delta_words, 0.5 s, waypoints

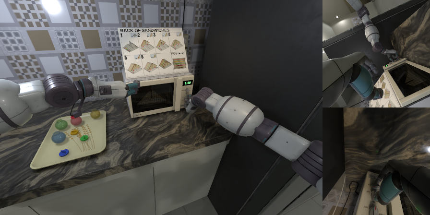R 183 432 798, -14 4 99, -17 98 -6, 14, tips 23 35 153, 23 83 155, 9 55 79. L -156 228 558, 20 17 97, -98 0 20, 56, tips 22 -20 153, 30 -96 155, 6 -96 154. Base. Head -1 32. Camera 527, 0 53 85, 100 0 0

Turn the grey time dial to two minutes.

R up 1 tipnear 7 tipleft 20 close 14t501515496i502482495m500499501 L left 1 near 1 open 1t500500500i500500500m500500500 B500500500 E499500
